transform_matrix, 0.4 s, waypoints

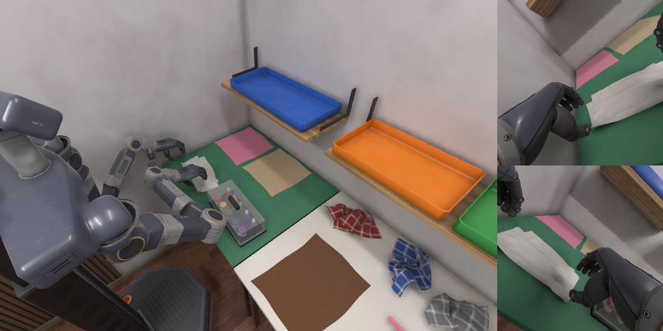R 465 60 77, 32 -1 -95, 94 -10 32, 42, tips 15 18 124, 21 75 125, 4 75 125, -13 76 122, -27 77 109. L 515 263 79, 31 -6 -95, -93 18 -32, 42, tips 15 -18 124, 21 -75 125, 4 -75 126, -13 -75 122, -28 -77 109. Base. Camera 71 -682 915, 51 51 -69, 66 -74 -6
right matrix: 0.099 0.941 0.324 0.465 0.995 -0.102 -0.006 0.060 0.028 0.322 -0.946 0.077; gripper: 0.042; thumb: 0.015 0.018 0.124; index: 0.021 0.075 0.125; middle: 0.004 0.075 0.125; ring: -0.013 0.076 0.122; little: -0.027 0.077 0.109
left matrix: -0.189 -0.931 0.313 0.515 -0.982 0.179 -0.061 0.263 0.001 -0.319 -0.948 0.079; gripper: 0.042; thumb: 0.015 -0.018 0.124; index: 0.021 -0.075 0.125; middle: 0.004 -0.075 0.126; ring: -0.013 -0.075 0.122; little: -0.028 -0.077 0.109
base: 0.000 0.000 0.000

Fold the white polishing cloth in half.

right matrix: -0.043 0.996 -0.078 0.504 0.999 0.042 -0.006 0.028 -0.002 -0.078 -0.997 0.028; index: 0.021 0.076 0.125; ring: -0.013 0.075 0.121; little: -0.028 0.077 0.110
left matrix: -0.137 -0.987 -0.087 0.594 -0.991 0.136 0.014 0.220 -0.002 0.088 -0.996 0.033; thumb: 0.015 -0.018 0.125; index: 0.021 -0.075 0.126
